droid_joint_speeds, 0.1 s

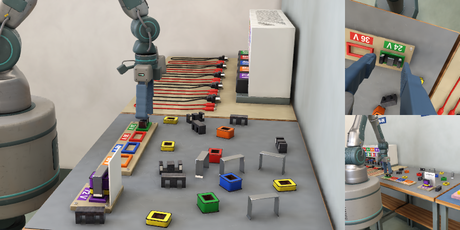R joints -1 24 129 0 26 26, 443 4 56, 1 0 -100, 43 90 1, 61. Torso joints 163. Camera 152 -1392 481, 25 92 -29, 97 -26 0

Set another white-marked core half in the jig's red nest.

[-0.06, 0.17, -0.42, -0.04, 0.22, 0.76, 0.33, 0.000]
